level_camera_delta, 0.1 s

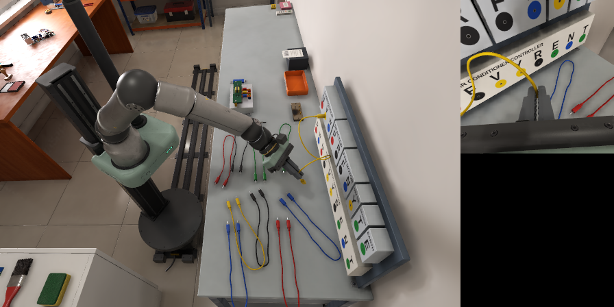R 157 731 465, 68 58 -45, -55 0 -83, 3. Base. Camera 1710, -8 79 61, 99 10 0

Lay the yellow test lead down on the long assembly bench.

R517543504499509498497 B500500500
